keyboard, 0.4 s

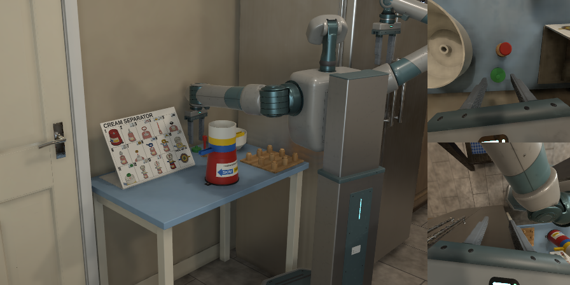R 745 374 2258, 0 100 0, -86 0 -51, 60. L -89 831 2537, -1 100 -1, -64 -1 -77, 68. Base. Camera 883, 0 32 95, 100 0 0

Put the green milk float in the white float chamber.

L> d2 f42 w3
